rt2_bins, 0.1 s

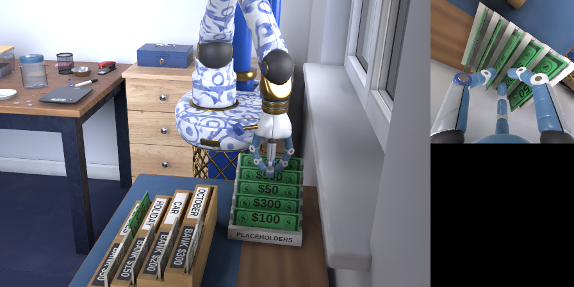R 421 249 142, -1 0 -100, -99 -14 1, 24, tips 0 -20 146, 17 10 146, -17 10 147. Base. Camera 1454 405 650, -88 -25 -39, -28 96 1

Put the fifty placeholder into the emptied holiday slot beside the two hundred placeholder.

0 129 128 123 128 128 128 210 128 128 128 128 128 128 128 128 128 128 128 128
